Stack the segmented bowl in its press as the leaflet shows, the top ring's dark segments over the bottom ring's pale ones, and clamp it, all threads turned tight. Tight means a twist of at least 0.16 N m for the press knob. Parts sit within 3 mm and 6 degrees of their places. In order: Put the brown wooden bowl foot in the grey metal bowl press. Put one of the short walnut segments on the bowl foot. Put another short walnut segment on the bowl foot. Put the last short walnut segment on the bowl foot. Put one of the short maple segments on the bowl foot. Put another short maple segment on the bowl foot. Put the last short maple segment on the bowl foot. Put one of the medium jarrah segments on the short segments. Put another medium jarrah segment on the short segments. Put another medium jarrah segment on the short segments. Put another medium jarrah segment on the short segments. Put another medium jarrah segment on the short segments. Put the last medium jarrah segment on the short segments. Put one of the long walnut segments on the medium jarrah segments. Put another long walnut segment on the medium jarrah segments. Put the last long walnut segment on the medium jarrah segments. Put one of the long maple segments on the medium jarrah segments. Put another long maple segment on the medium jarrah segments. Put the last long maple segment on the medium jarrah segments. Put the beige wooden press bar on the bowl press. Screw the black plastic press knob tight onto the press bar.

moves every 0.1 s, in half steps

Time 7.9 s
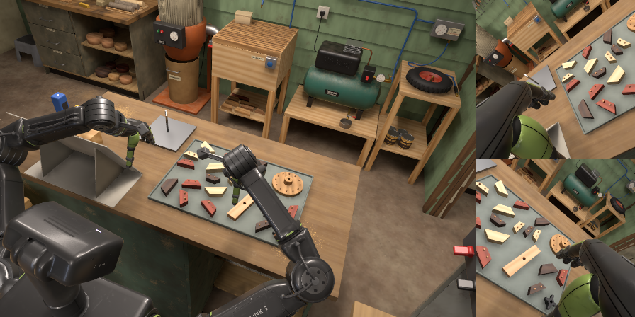C542 R517677417500600499535501594096t515488623i521606624m504606625r487607622l472604602e551663341 L440666437500600500466500406096t515512623i521394624m504394625r487393622l472396602e360647412

R499498499 L499498499
hold
Li501500500r500511501l500502501
Li502500500m501500500r500542494l502524507
Li502500500m502500500r502563467l506554496
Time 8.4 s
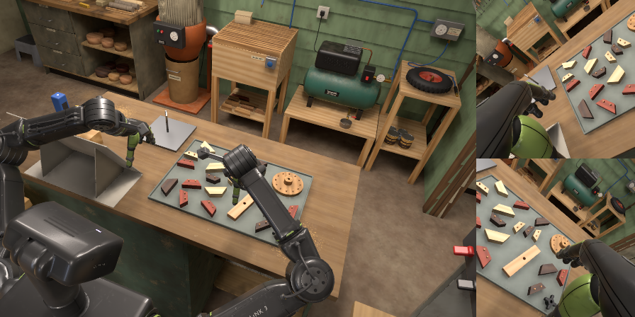C542 R517677417500600499535501594096t515488623i521606624m504606625r487607622l472604602e551663341 L440666438500600500466500406096t515512623i523395624m505394625r487425619l473413608e360647412

Lr503549448l507560468
Lr502521458l504536455
Ll501510466
Ll500500487
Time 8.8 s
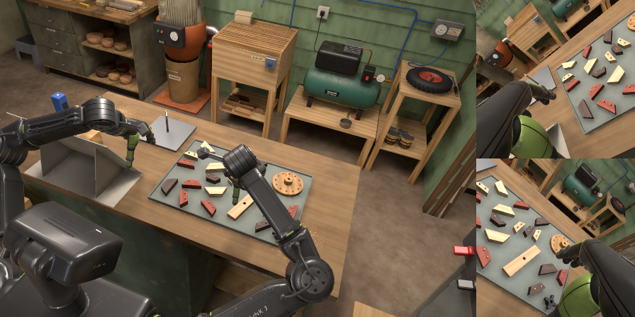C542 R517677417500600499535501594096t515488623i521606624m504606625r487607622l472604602e551663341 L440666438500600500466500406096t515512623i523394624m506394625r490461570l478462564e360647412

Lr500500498
R497494497 L497494497r500500498l501500498
R497484497e500486500 L497484497r500500498e500488500
R499470499e500472500 L499472499r500500498e500472500
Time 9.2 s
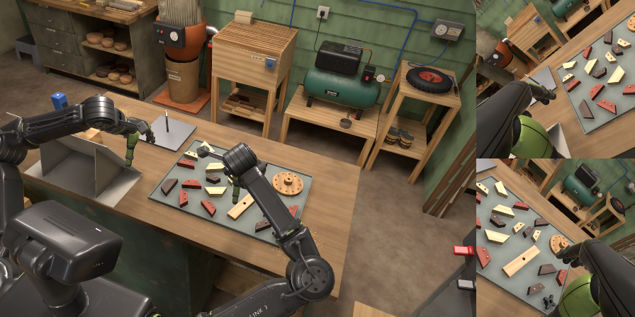C542 R517675417500600499535501594096t515488623i521606624m504606625r487607622l472604602e551662341 L440665437499600500466500406096t515512623i523394624m506394625r490461568l479462561e360646411

R499460499e500462500 L499460499l500499499e500462500
R499452499e499458501 L499452499r500499499e503458500
R499448499e497456503 L499448499r500499499l500499499e503456500
R497452497e499456501 L497452497e503456500
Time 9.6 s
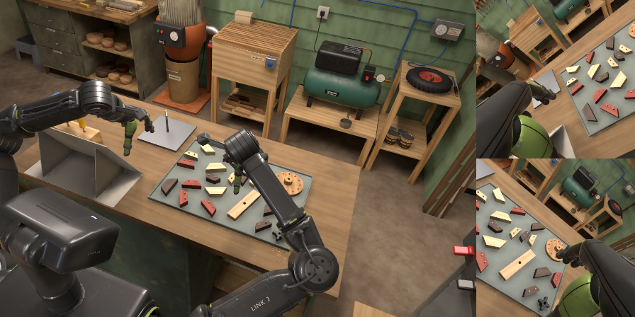C542 R517665417500600499535501594096t515488623i521606624m504606625r487607622l472604602e550653342 L440655438500600500466500406096t515512623i523394624m506394625r490460567l479461560e360637411

R497458497e500460500 L497458497e500460500
R499456499e499460501 L499458499e500460500
R499456499e500460503 L499456499e501460501
R499456499e501460501 L499456499e501460501
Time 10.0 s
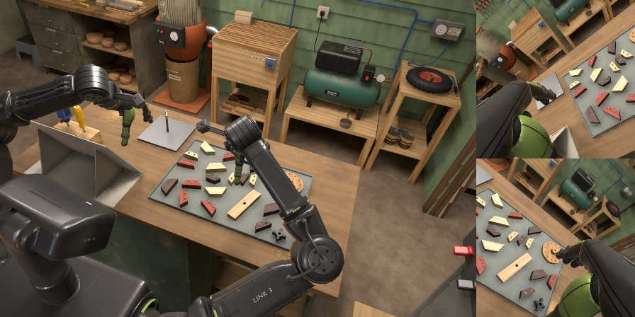C542 R517655417500600499535501594096t515488623i521606624m504606625r487607622l472604602e550644342 L440644438500600500466500406096t515512623i523394624m506394625r490460566l479461560e360628411

R499458499e500460500 L497458497e500460500
R497460497e500460500 L497460497e500462500
R497460497e500462500 L497460497e500462500
R497460497e501462501 L499460499e501462501
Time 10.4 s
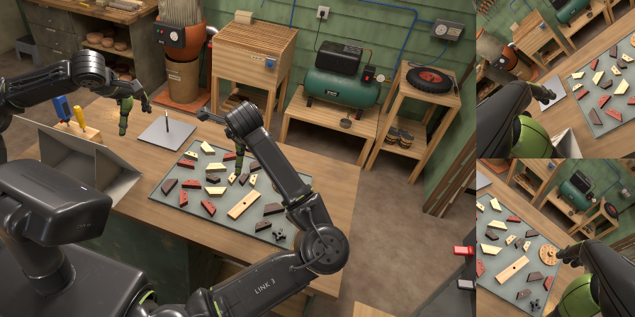C542 R517646417500600499535501594096t515488623i521606624m504606625r487607622l472604602e550635342 L440636438499600500466500406096t515512623i523394624m506394625r490460566l479461560e360619411

R499458499e501462501 L499460499e501460501
R499458499e500460500 L499460499e501460501
R499464499e501464499 L497464497e499464501
R497476497e504472499 L497474497e497470503
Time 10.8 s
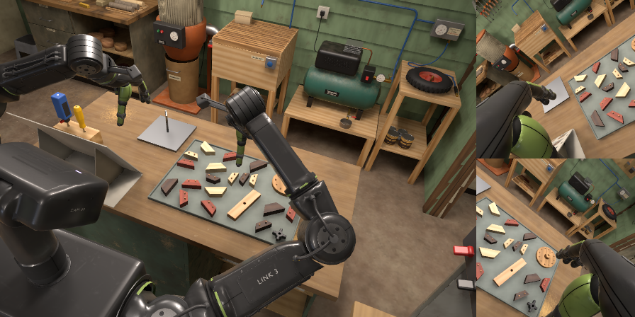C542 R517639417500600499535501594096t515488623i521606624m504606625r487607622l472604602e551626342 L440628438500600500466500406096t515512623i523394624m506394625r490460566l479461560e360610411

R497488497
hold
hold
hold
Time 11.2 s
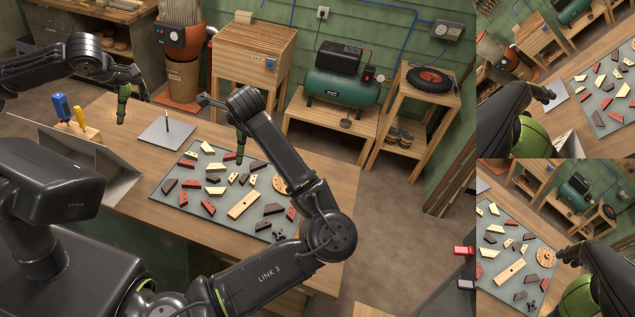C542 R517638417500600499535501594096t515488623i521606624m504606625r487607622l472604602e551625341 L440628438499600500466500406096t515512623i523394624m506394625r490460566l479461560e360608412

hold
hold
B501501496
B502502488
B504503478
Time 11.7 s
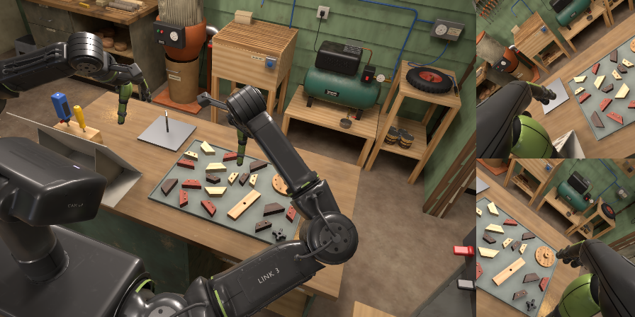C542 R518638416500600499536501593096t515488623i521606624m504606625r487607622l472604602e551625340 L441628438500600500464500407096t515512623i523394624m506394625r490460566l479461560e361608413

L499498499 B507505468
B509506460
B510507451
R499498499 B511509444
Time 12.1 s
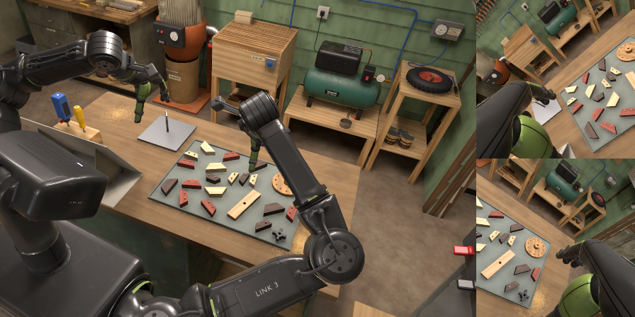C542 R526638410500600499545501589096t515488623i521606624m504606625r487607622l472604602e552625330 L452628439500600500455500410096t515512623i523394624m506394625r490460566l479461560e371608424

B513510437
B515510431
B515510428
B516511423
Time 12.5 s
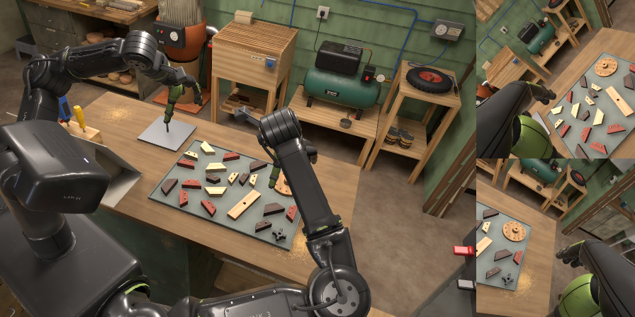C542 R540638396499600499561501579096t515488623i521606624m504606625r487607622l472604602e549625312 L473628439500600500439500421096t515512623i523394624m506394625r490460566l479461560e392608441

B517512420
B517512419
B517512420
B517512420
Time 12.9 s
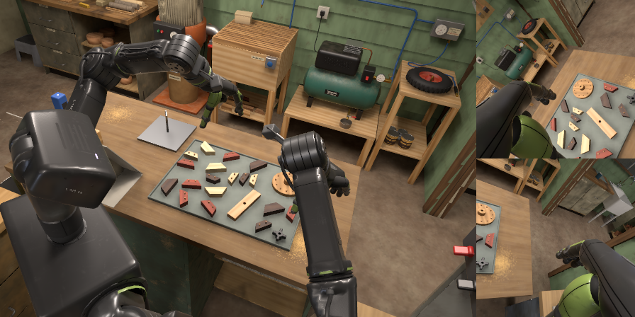C542 R555638373499600500580501559096t515488623i521606624m504606625r487607622l472604602e542625291 L502628433500600500420500440096t515512623i523394624m506394625r490460566l479461560e421608455

B516511422
B516511425
B515511430
B514510434
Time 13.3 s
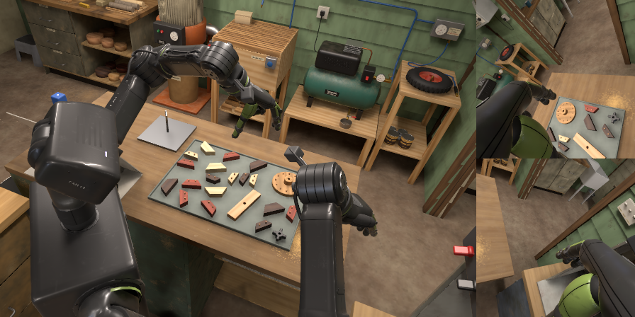C542 R562638351499600500592501540096t515488623i521606624m504606625r487607622l472604602e531625274 L524628421500600500408500460096t515512623i523394624m506394625r490460566l479461560e450608461

B512508441
B511508448
B509507456
B507506464
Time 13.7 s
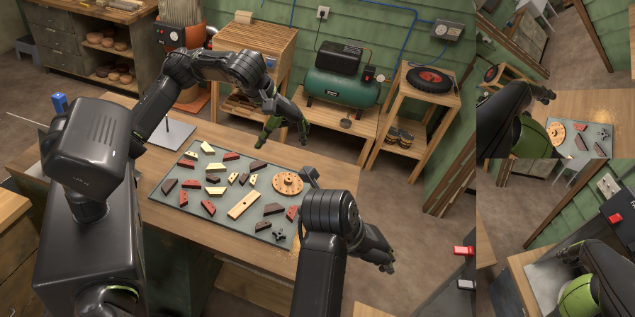C542 R564638336499600500597501526096t515488623i521606624m504606625r487607622l472604602e521625264 L537628411500600500403500474096t515512623i523394624m506394625r490460566l479461560e471608461

B505504473
B503502482
B502501492
hold
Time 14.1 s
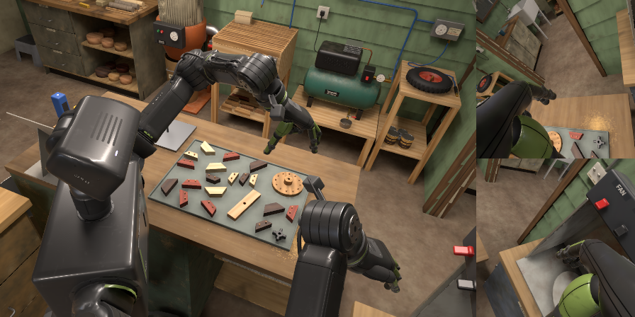C542 R564638329499600500598501519096t515488623i521606624m504606625r487607622l472604602e517625260 L542628405500600500402500481096t515512623i523394624m506394625r490460566l479461560e479608460

hold
hold
hold
hold
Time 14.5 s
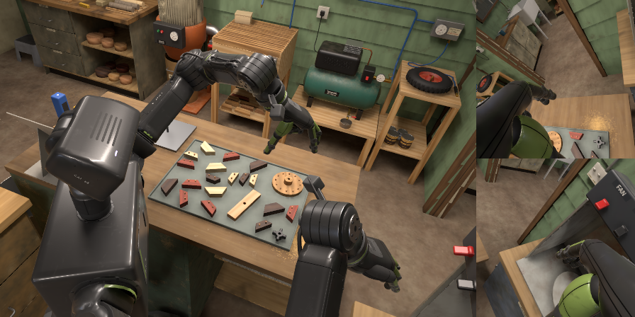C542 R564638329499600500598501519096t515488623i521606624m504606625r487607622l472604602e517625261 L542628405500600500402500481096t515512623i523394624m506394625r490460566l479461560e478608461

L505484523496492498500t500497501i500504501m500504500
L513474551492482497500t500488501i500515501m500512500
L520488580487474495500m500512500
L528512600485466492500t500488500i501511500m500512500
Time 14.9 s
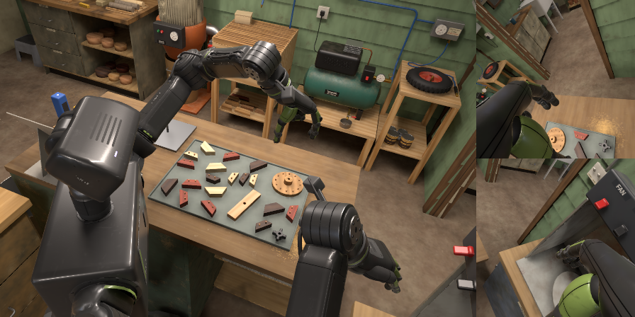C542 R564638329499600500598501519096t515488623i521606624m504606625r487607622l472604602e517625261 L546625417503600493406500466078t515501624i523409625m506406625r490460566l479461560e476610464

L534534611483464491500t500489500i501511500m500512500
L534548614483464491500t500487500i500512500m500512500e470544547
L532558610485464490500t500487500i500510500m500512500
L531566603486466488500t500494500i500501500m500502500r500500499
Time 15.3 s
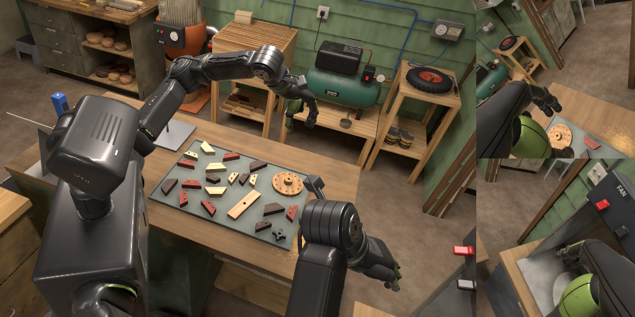C542 R564638329499600500598501519096t515488623i521606624m504606625r487607622l472604602e517625261 L555637442513598483418501442049t515486624i524422626m506421625r490460566l479461560e470620474

L530576596489470488500t501481497i499508499m500509498r500500497l500500498
L527582593492470488500t500498500i500503500m500503500r500500499l501500500
L524590587492472488500t501484497i499511498m500511498r500500499l500500499
L523594580492474488500t499507501i500498500m500499501r500500502l500500501e478542521
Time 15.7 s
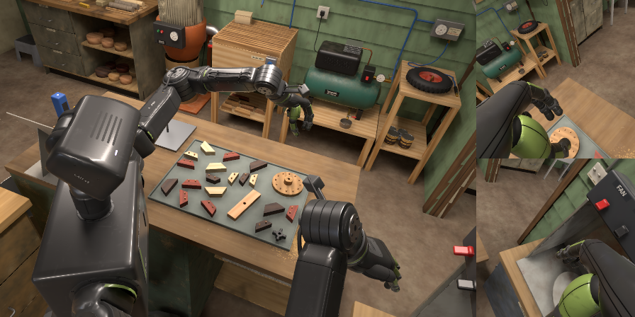C542 R564638329499600500598501519096t515488623i521606624m504606625r487607622l472604602e517625260 L561655461525595480433502426029t516473623i523430624m506429624r490460565l479461559e464632481

L521598574493478490500r500500501
L517602567495480491500
L514610561497482491500
L514614553497484491500
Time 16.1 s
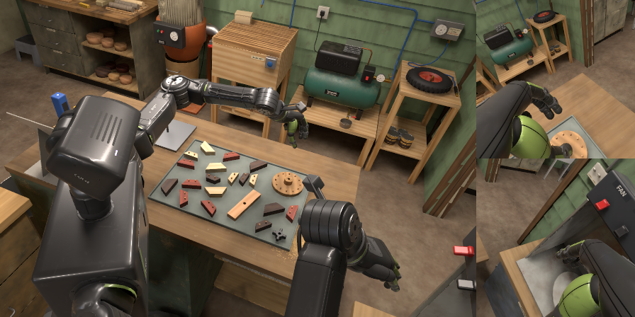C542 R564638329499600500598501519096t515488623i521606624m504606625r487607622l472604602e517625261 L566679476534592480444503417043t515483624i523424625m506424625r490460566l478461560e461641485

L510616543497486494500e503540503
L507618537497488494500e506536500
L505620528500490494500e510536499
L504616521502494496500
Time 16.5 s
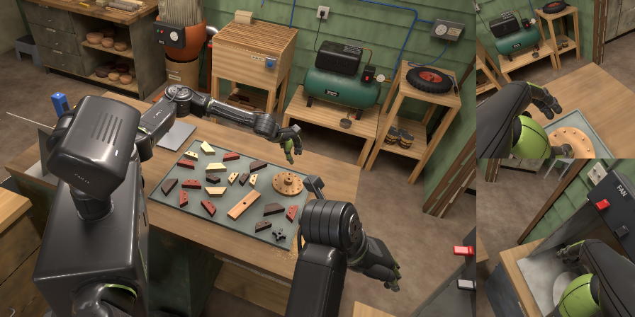C542 R564638329499600500598501519096t515488623i521606624m504606625r487607622l472604602e517625261 L568706484538591482451503413044t515483624i523424625m506424625r490460566l478461560e461650485

L503604511500496497500
L500590506
L499570501
L499552501
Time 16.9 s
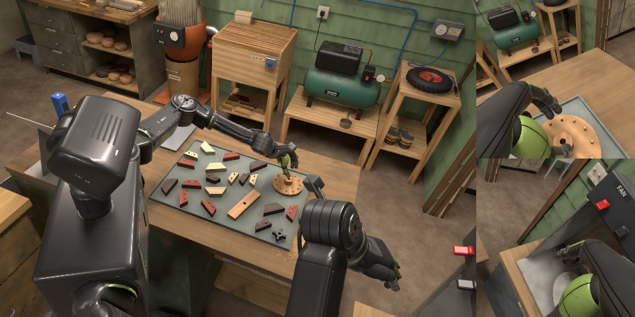C542 R564638329499600500598501519096t515488623i521606624m504606625r487607622l472604602e517625261 L568723485539590482452503412044t515483624i523424625m506424625r490460566l478461560e464658483

L499526499
hold
L497496497500498500500
hold
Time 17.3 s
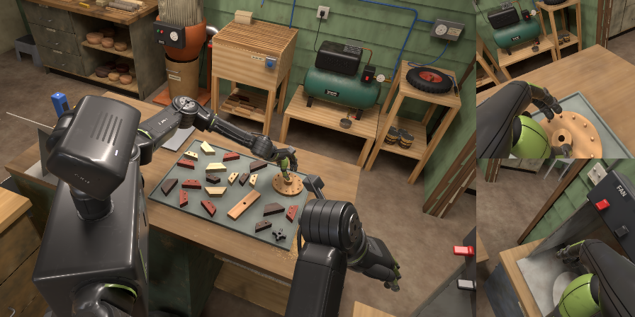C542 R564638329499600500598501519096t515488623i521606624m504606625r487607622l472604602e517625261 L568727485539590482452503412044t515483624i523424625m506424625r490460566l478461560e465659483

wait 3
L499496499
L497494497
hold
L499496499
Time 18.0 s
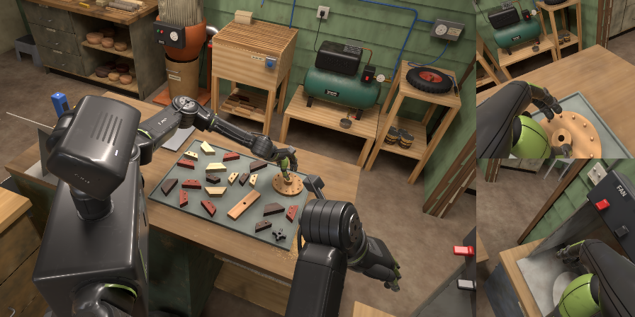C542 R564638329499600500598501519096t515488623i521606624m504606625r487607622l472604602e517625261 L568726485539590482453503412044t515483624i523424625m506424625r490460566l478461560e465659483

hold
hold
L494516497
L490534495501500499500e507510496
L492540497
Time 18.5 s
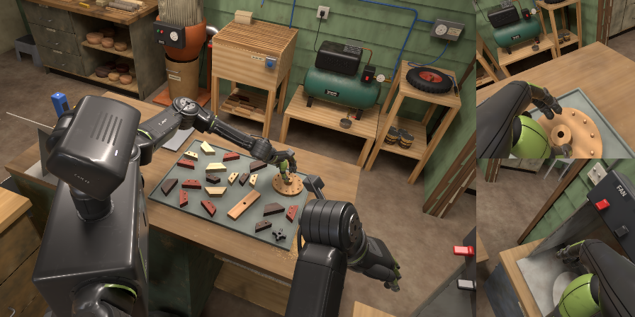C542 R564638329499600500598501519096t515488623i521606624m504606625r487607622l472604602e517625261 L568730485540590482453503412044t515483624i523424625m506424625r490460566l478461560e465660483

L497532497t500494500i500504500m500505500
L497520497
Lt500495500i500504500m500505500
L499498499t500496500i500504500m500504500
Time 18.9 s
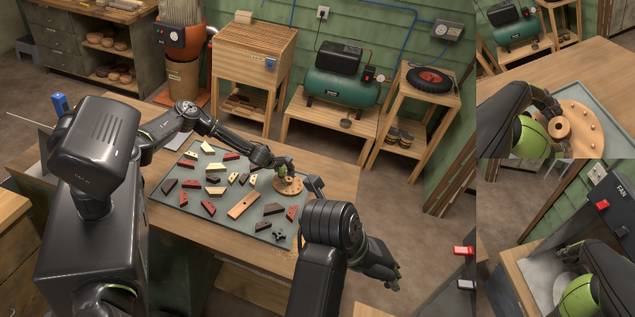C542 R564638329499600500598501519096t515488623i521606624m504606625r487607622l472604602e517625261 L567735485540590482452504412034t515478624i523428625m506429625r490460566l478461560e466663482

Lt500496500i500504500m500505500
Lt500496500i500504500m500505500
Lt500501500i500504500m501502500
Lt500497499i500501500m500502499
Lt501489498i500503499m500505498r500500498l501500498
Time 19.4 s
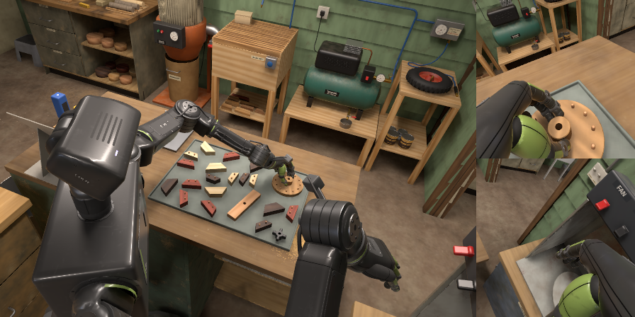C542 R564638329499600500598501519096t515488623i521606624m504606625r487607622l472604602e517625261 L568735485540590482453504412028t515476624i523432625m506433625r490460566l478461560e466663482

Lt502482495i499506498m500508497r500500497
Lt502480495i499507498m500509497r500500497l501500497
Li499508498m500510497r500500497
Lr500500497l501500498
Lm499510496r500500497l500500498
Lr500500497l500500498
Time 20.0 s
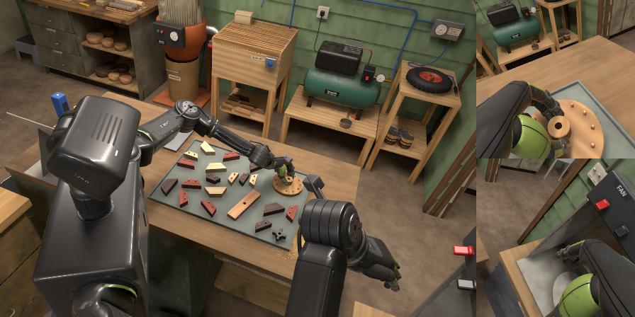C542 R564638329499600500598501519096t515488623i521606624m504606625r487607622l472604602e517625261 L567735485540590482453504412025t515474624i524433625m506433625r490460561l479461555e466663482

L499492499
L497478497r500499498l500499498
L497458497
L496434501
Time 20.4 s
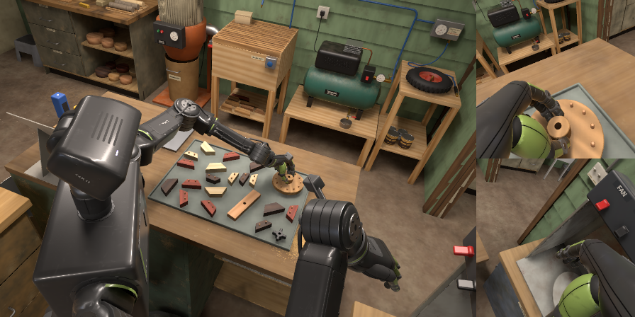C542 R564638329499600500598501519096t515488623i521606624m504606625r487607622l472604602e517625261 L567733485540590482453504412025t515474624i524433625m506433625r490460558l479460553e465661483

L491420508500496500500t501482495r500499498l500499498
L472420537500482500500e474468513
L450432566500468500500e463470516
L432444586499460499500r499498499l500499500e453478517
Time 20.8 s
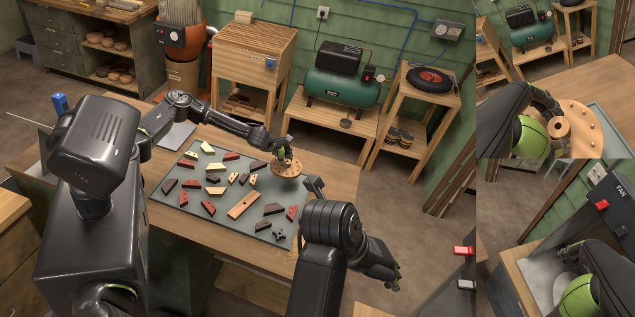C542 R564638329499600500598501519096t515488623i521606624m504606625r487607622l472604602e517625260 L562716493542590488465504407025t515474624i524433625m506434625r490459556l478459551e458654486

L422456593500456500500
L417462592500454500500
L414466587500452500500
L409468584500452500500
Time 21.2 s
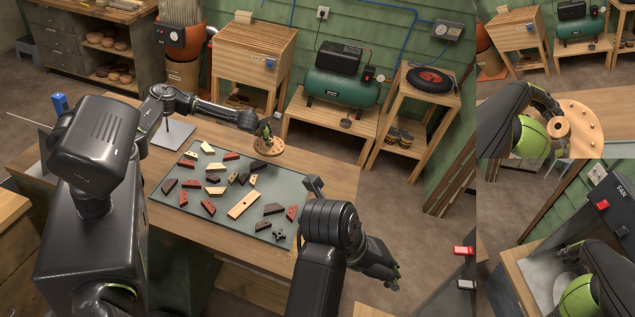C542 R564638329499600500598501519096t515488623i521606624m504606625r487607622l472604602e517625261 L544708514544590503498504400025t515474624i524433625m506434625r490457556l478458551e446652489

L406472581500452500500
L402474576500452500500
L399476574501450501500
L395476569501450501500
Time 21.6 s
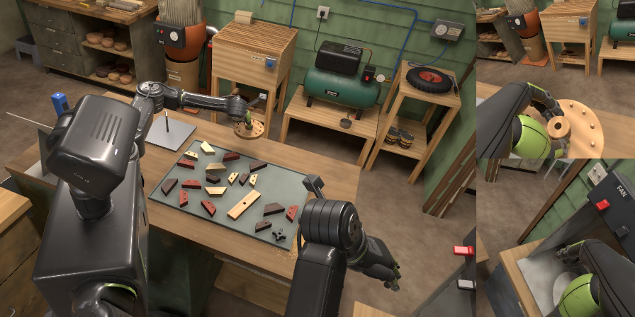C542 R564638329499600500598501519096t515488623i521606624m504606625r487607622l472604602e517625261 L523703532540590518535504406025t515474624i524433625m506434625r490457556l478458551e436652490

L392478563500450500500
L389480558500450500500
L384480555499448501500
L384482549499446501500
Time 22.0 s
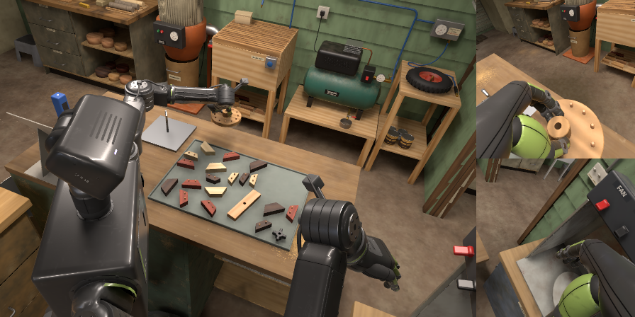C542 R564638329499600500598501519096t515488623i521606624m504606625r487607622l472604602e517625261 L499699547530590531567503426025t515474624i524433625m506434625r490457556l478458551e428651490

L381484543501444501500
L379484538501442501500
L379486532500442500500
L376490526500440500500
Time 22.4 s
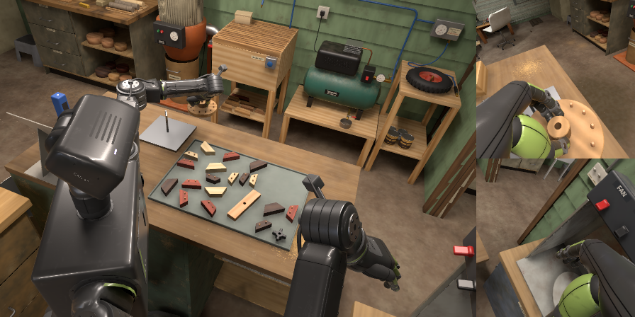C542 R564638329499600500598501519096t515488623i521606624m504606625r487607622l472604602e517625261 L472696556514590541592503461025t515474624i524433625m506434625r490457556l478458551e422651489

L379492518501438501500
L392498511500442503500
L409506506499450501500
L435518501500464500500t500482495m500509497
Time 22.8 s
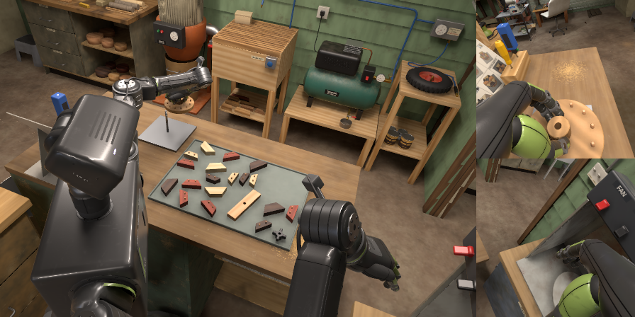C542 R564638329499600500598501519096t515488623i521606624m504606625r487607622l472604602e517625260 L451697560497590543600504498025t515474624i524433625m506434625r490457556l478458551e419650489

L458524499501476501500
L480514497501488501500
L494502497
hold
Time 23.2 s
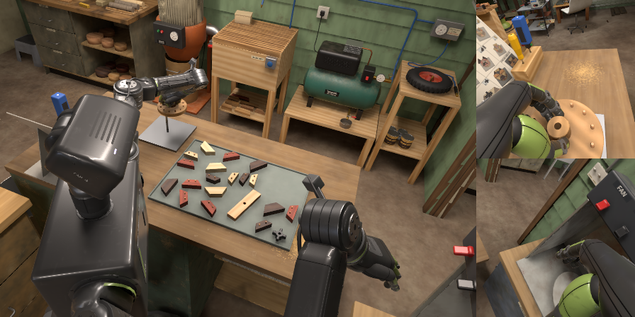C542 R564638329499600500598501519096t515488623i521606624m504606625r487607622l472604602e517625260 L443701560490590543599504513025t515474624i524433625m506433625r490457556l478458551e420651489

hold
hold
L494498497
L490500495499500499500
L486500494
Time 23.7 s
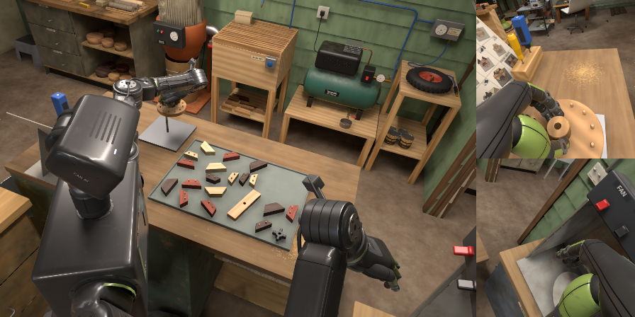C542 R564638329499600500598501519096t515488623i521606624m504606625r487607622l472604602e517625260 L442701560491590542599504513025t515474624i524433625m506433625r490457556l478458551e419651489

L486500494
L487500495499502501500
L490500495497502500500
L490500495
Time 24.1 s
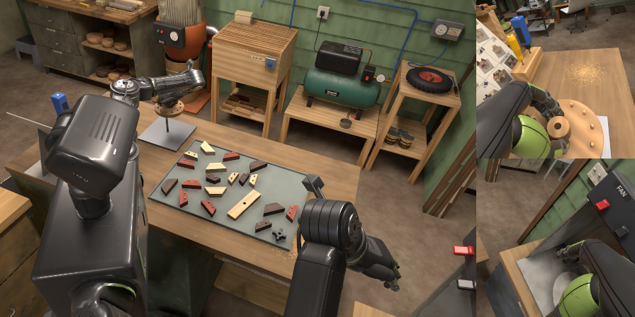C542 R564638329499600500598501519096t515488623i521606624m504606625r487607622l472604602e517625260 L440702559491591541599504512025t515474624i524433625m506433625r490457556l478458551e417650488

L487500495
L487498495
L487498495499500501500
L487500495
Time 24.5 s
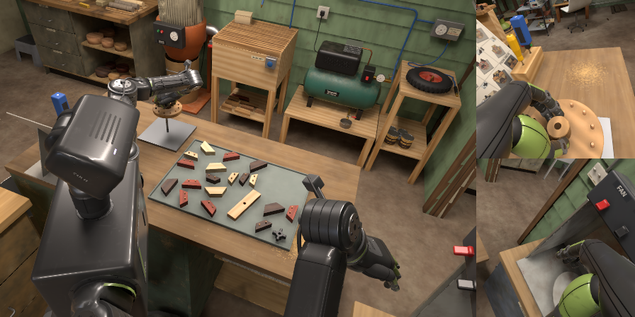C542 R564638329499600500598501519096t515488623i521606624m504606625r487607622l472604602e517625261 L438703559491591541599504512025t515474624i524433625m506433625r490457556l478458551e415650488

L487500495499500499500
L490500495499500499500
L493500496
L497502497
